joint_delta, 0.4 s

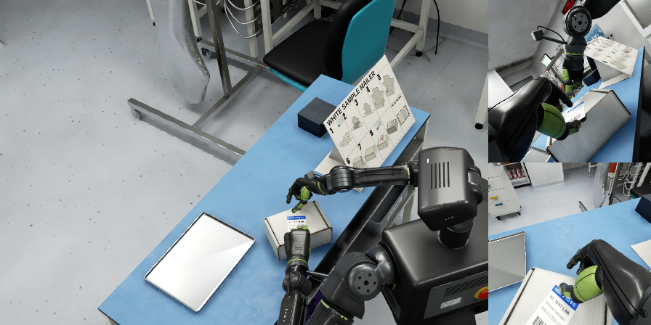R joints 69 -4 -86 71 41 -48 97, 513 238 109, -12 62 -77, 99 6 -11, 17, tips 14 25 124, 15 70 125, 7 43 74, -10 40 66, -21 39 59. L joints -39 47 4 132 -14 -8 52, 379 246 108, 65 -24 -72, -67 26 -70, 16, tips 15 -25 125, 15 -68 126, 7 -44 74, -10 -40 66, -21 -39 59. Torso joints 455. Base. Camera -613 558 1593, 67 -11 -73, -27 -96 -11

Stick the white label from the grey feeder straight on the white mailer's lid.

R500466516387613520403499t501500500i499500500m500500500r500500500l500500500 L580479421453490495481501t500500500i500500500m500500499r500500500l500500500 B500500500
